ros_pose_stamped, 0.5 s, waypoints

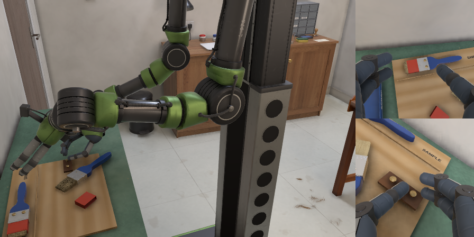R 524 -165 47, 83 34 -45, 52 -76 38, 15, tips 0 -17 145, 12 15 146, -12 15 146. L 606 146 243, 68 -18 -71, -26 -97 0, 61, tips 0 39 146, 12 -39 147, -12 -39 147. Base. Camera 472 885 677, -30 -84 -45, -94 34 -1
right_pose: {position: {x: 0.5238, y: -0.1651, z: 0.0468}, orientation: {x: 0.780, y: 0.344, z: 0.522, w: 0.016}}
right_gripper: {position: 0.0146}
right_thumb: {thumb_x: 0.0000, thumb_y: -0.0165, thumb_z: 0.1453}
right_index: {index_x: 0.0115, index_y: 0.0152, index_z: 0.1463}
right_middle: {middle_x: -0.0115, middle_y: 0.0152, middle_z: 0.1463}
left_pose: {position: {x: 0.6064, y: 0.1460, z: 0.2430}, orientation: {x: 0.916, y: -0.120, z: 0.380, w: 0.049}}
left_gripper: {position: 0.0606}
left_thumb: {thumb_x: 0.0000, thumb_y: 0.0392, thumb_z: 0.1460}
left_index: {index_x: 0.0115, index_y: -0.0385, index_z: 0.1468}
left_middle: {middle_x: -0.0115, middle_y: -0.0385, middle_z: 0.1468}
base: {forward: 0.0000, left: 0.0000, turn_left: 0.000}

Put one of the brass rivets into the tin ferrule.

right_pose: {position: {x: 0.5274, y: -0.1659, z: 0.0309}, orientation: {x: 0.780, y: 0.343, z: 0.524, w: 0.019}}
right_gripper: {position: 0.0149}
right_thumb: {thumb_x: 0.0000, thumb_y: -0.0168, thumb_z: 0.1454}
right_index: {index_x: 0.0115, index_y: 0.0154, index_z: 0.1461}
right_middle: {middle_x: -0.0115, middle_y: 0.0155, middle_z: 0.1462}
left_pose: {position: {x: 0.6067, y: 0.1460, z: 0.2428}, orientation: {x: 0.916, y: -0.119, z: 0.380, w: 0.049}}
left_gripper: {position: 0.0613}
left_thumb: {thumb_x: 0.0000, thumb_y: 0.0391, thumb_z: 0.1461}
left_index: {index_x: 0.0115, index_y: -0.0386, index_z: 0.1466}
left_middle: {middle_x: -0.0115, middle_y: -0.0386, middle_z: 0.1466}
base: {forward: 0.0000, left: 0.0002, turn_left: 0.000}
